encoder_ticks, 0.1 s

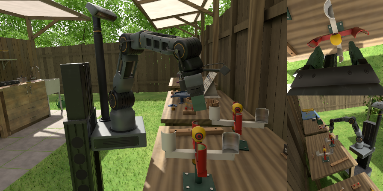R joints 59 20 83 8 67 -43, 346 -420 304, 20 -6 -98, -31 -95 0, 68. Torso joints 487. Base. Camera 124 -1038 468, 6 98 -19, 100 -7 -5
2714,2279,2996,2144,2816,1558,68,487,0,0,2048

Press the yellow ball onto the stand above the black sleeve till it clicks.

done
